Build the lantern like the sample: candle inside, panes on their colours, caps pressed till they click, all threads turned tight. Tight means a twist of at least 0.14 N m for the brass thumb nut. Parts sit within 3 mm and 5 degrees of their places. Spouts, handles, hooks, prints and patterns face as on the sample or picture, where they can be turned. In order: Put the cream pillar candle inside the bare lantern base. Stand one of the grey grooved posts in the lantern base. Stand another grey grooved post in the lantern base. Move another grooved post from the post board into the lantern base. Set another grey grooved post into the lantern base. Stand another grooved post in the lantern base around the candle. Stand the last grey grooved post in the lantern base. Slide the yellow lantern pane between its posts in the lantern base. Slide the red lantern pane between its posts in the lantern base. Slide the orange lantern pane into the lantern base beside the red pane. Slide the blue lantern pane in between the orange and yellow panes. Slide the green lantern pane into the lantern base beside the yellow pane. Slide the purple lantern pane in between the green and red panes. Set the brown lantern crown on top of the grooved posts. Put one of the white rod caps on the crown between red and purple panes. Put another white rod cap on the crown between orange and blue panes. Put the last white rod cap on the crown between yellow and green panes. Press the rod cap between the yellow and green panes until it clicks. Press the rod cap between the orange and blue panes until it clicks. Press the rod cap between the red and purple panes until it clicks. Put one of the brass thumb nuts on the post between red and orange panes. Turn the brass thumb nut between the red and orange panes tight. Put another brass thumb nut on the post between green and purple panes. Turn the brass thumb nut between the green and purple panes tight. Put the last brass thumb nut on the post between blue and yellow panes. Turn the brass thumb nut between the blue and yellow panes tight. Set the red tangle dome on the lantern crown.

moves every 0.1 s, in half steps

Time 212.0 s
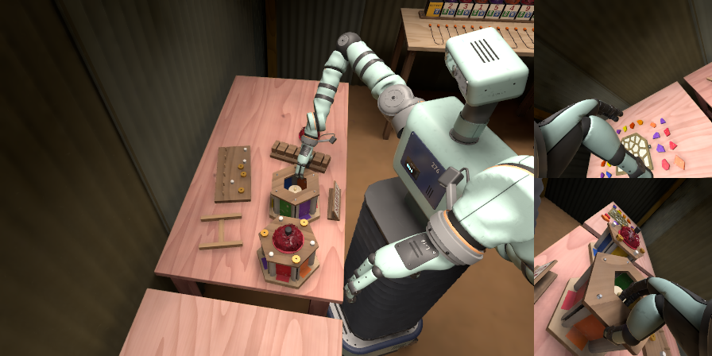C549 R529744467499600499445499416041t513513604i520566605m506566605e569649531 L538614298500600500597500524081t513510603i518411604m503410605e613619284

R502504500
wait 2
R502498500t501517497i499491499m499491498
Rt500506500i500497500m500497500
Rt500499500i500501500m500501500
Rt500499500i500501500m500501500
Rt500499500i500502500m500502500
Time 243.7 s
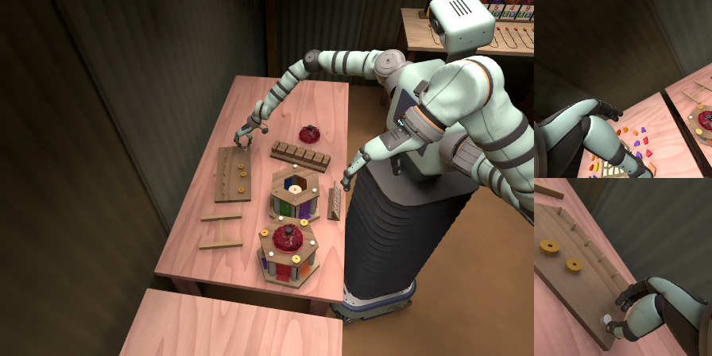C549 R466767532500600499401500490026t513520605i520559606m505559606e543676553 L544614347500600500597500524081t513510603i518411604m503410605e619619333

R502520500
R502524500t500503500i500496500m500497500
R502520498t500505500i500494500m500494500
R504516501t500505500i500494500
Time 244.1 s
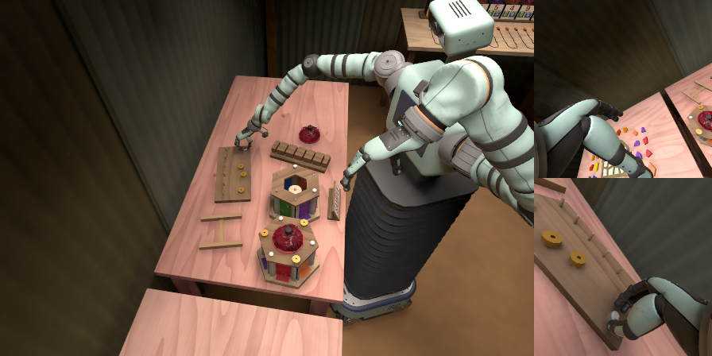C549 R466773532500600500401500490019t513523605i520555606m505555606e542679550 L544614347500600500597500524081t513510603i518411604m503410605e619619333

R504508501502498500500t500505500i500494500m500494500
R502500500t500504500i500494500m500494500
R502496498500500500500t500504500i500494500m500494500
Rt500505500i500493500m500494500
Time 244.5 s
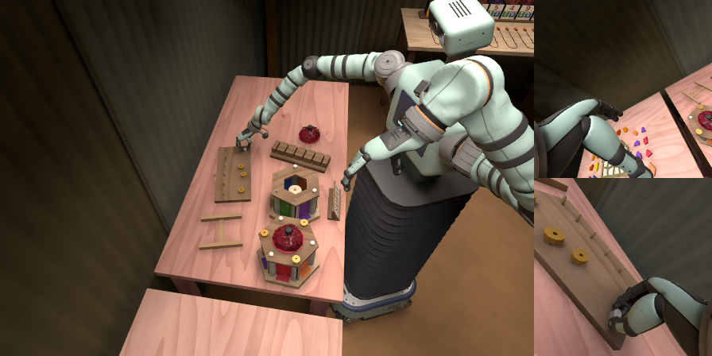C549 R466774532500600500401500489010t513526605i521549606m505549606e541680549 L544614347500600500597500524081t513510603i518411604m503410605e619619333

Rt500502499i499498499m500499499
Rt500507498i499497498m500498498
Rt501511496i498496497m500496497
Rt501512496i499495498
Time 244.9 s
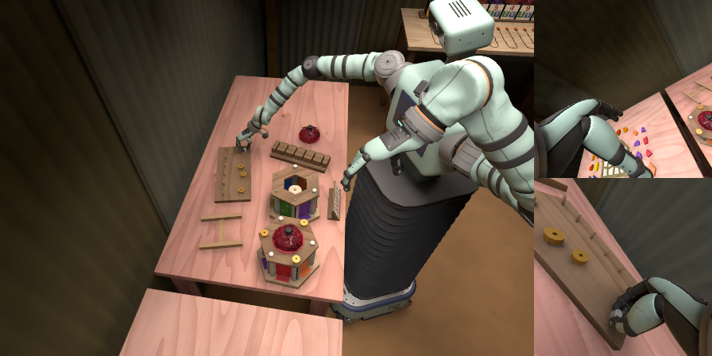C549 R466774532500600500401500489008t513528604i520548605m505548605e541680549 L544614347500600500597500524081t513510603i518411604m503410605e619619333

Rt501512496i499494498m500495497
Rt501511497m500494498
hold
R504496499
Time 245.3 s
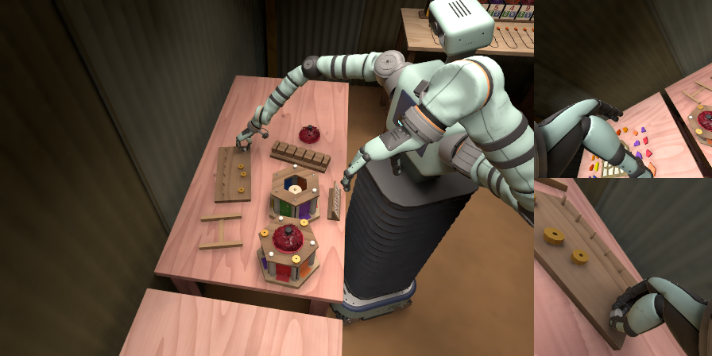C549 R466774532500600500401500489008t513528604i521548605m505548606e541680549 L544614347500600500597500524081t513510603i518411604m503410605e619619333

hold
hold
hold
R504484501
R505470497
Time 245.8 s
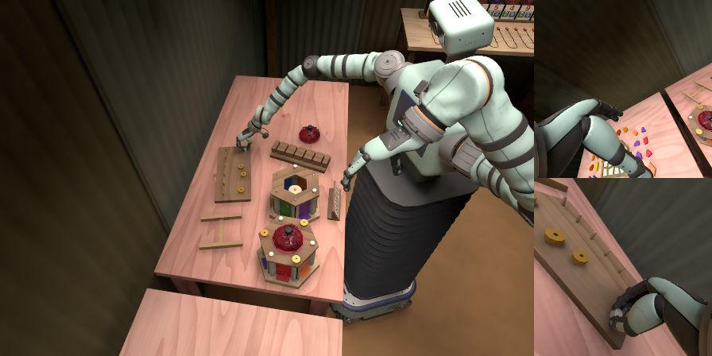C549 R466773532500600500401500489007t513528604i521547605m505548606e542680550 L544614347500600500597500524081t513510603i518411604m503410605e619619333

R510452481
R517436466500498500500
R527430446500496500500
R532432429500496500500
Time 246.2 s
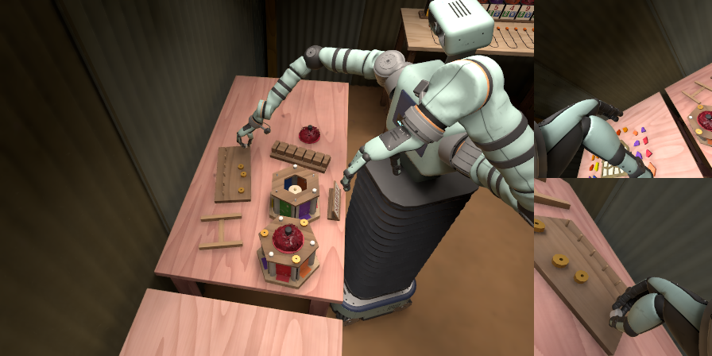C549 R469761525500600500401500488007t513528604i521547605m505548606e544672556 L544614347500600500597500524081t513510603i518411604m503410605e619619333

R536440419
R536448415498498500500
R537454411498496500500e487480485
R539458412500496498500
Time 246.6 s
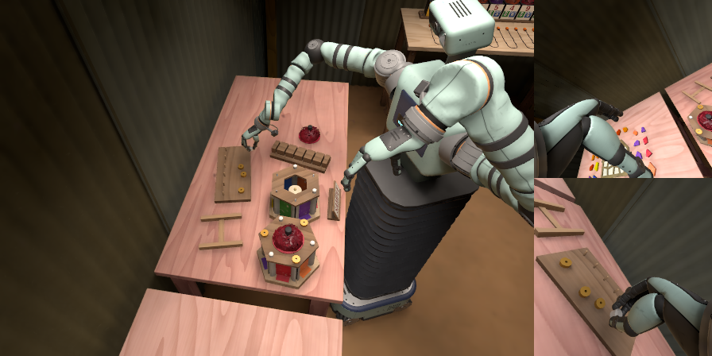C549 R475750509499600500401499486007t513528604i521547605m505548606e544667556 L544614347500600500597500524081t513510603i518411604m503410605e619619333

R539460412500496498500
R540462410
R540462410500498500500
R540464410500496500500
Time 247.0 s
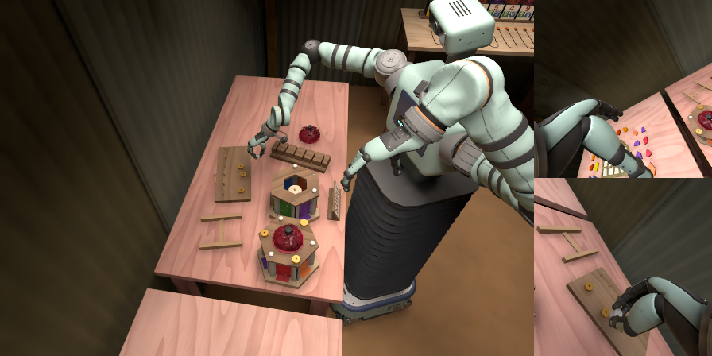C549 R484741487500600500401500484007t513528604i521547605m505548606e539665551 L544614347500600500597500524081t513510603i518411604m503410605e619619333

R540466410
R540468410500498500500e470494441
R540472408500496500500e471490438
R540474408
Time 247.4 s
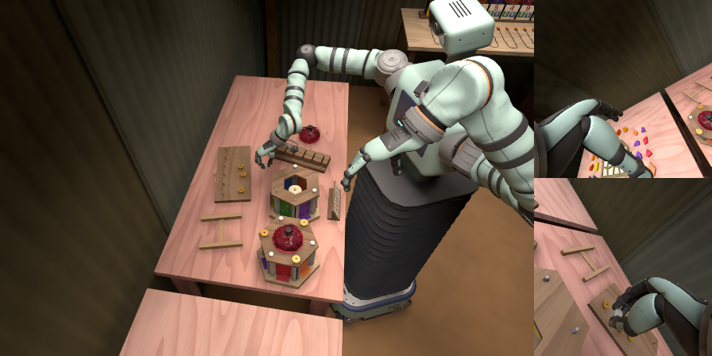C549 R491735469499600501402499482007t513528604i521547605m505548606e533664539 L544614347500600500597500524081t513510603i518411604m503410605e619619333

R540478408498496498500
R540486410t502511497i498495499m499494497
R535500423500496500500
R527516444
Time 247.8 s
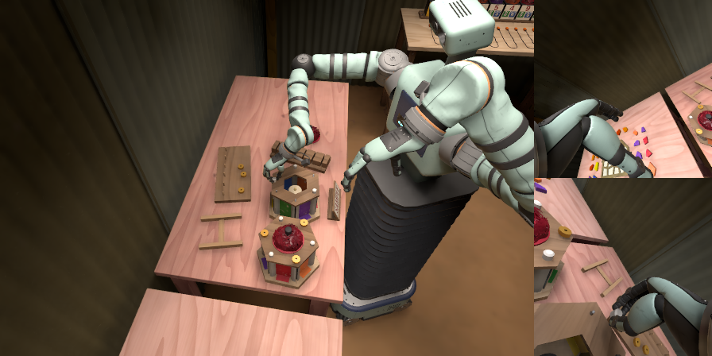C549 R500732449501600500402501480007t513528604i521548606m505548606e529665524 L544614347500600500597500524081t513510603i518411604m503410605e619619333

R516522470
R506520491
R502512500
hold
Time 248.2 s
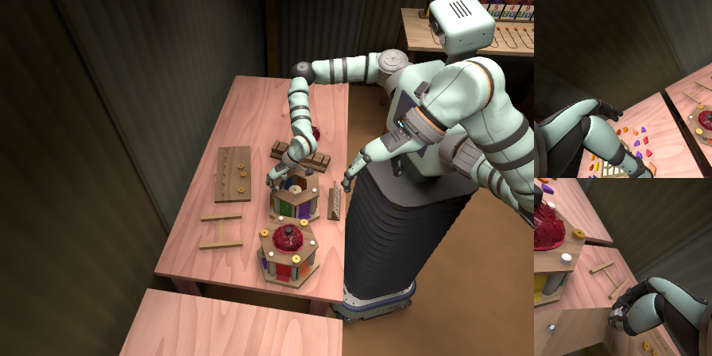C549 R502737443500600501402500479007t514528605i520548606m505548605e529669519 L544614347500600500597500524081t513510603i518411604m503410605e619619333

hold
hold
hold
hold
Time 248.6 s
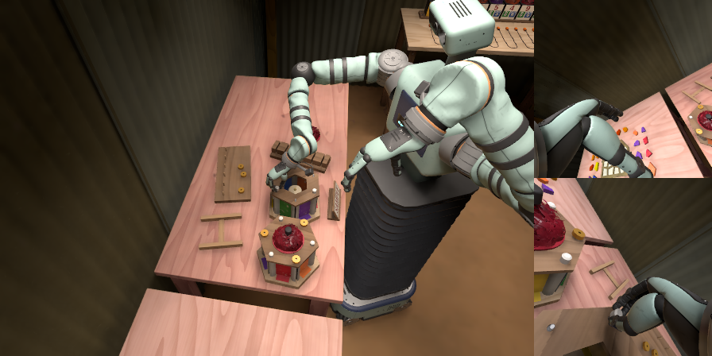C549 R502737443500600500402500479007t514528605i520548606m505548605e529669519 L544614347500600500597500524081t513510603i518411604m503410605e619619333

R501498504
R499498506
hold
Rt500511496
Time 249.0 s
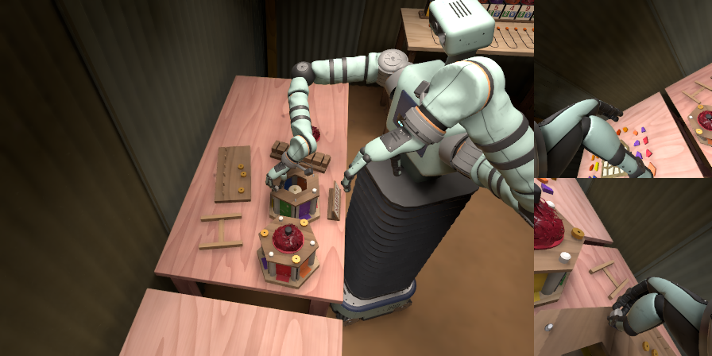C549 R502737443500600500402500479007t514528605i520548606m505548605e529669519 L544614347500600500597500524081t513510603i518411604m503410605e619619333

hold
hold
R502498502498500500500
R501502504496500497500
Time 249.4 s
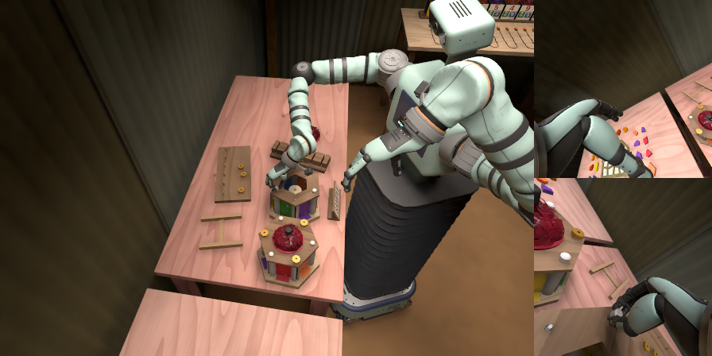C549 R502738443501600499402501479007t513528604i520548606m504548605e529669520 L544614347500600500597500524081t513510603i518411604m503410605e619619333

R499504504497500495500
R499504504
R502502502
R504502503
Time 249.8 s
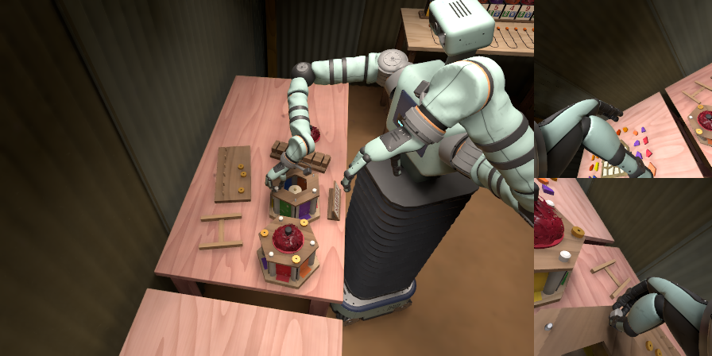C549 R502739443503600498402502479007t513528604i520548606m504548605e529670520 L544614347500600500597500524081t513510603i518411604m503410605e619619333

R504502503
R502502502
Rt499510497m500495498
hold
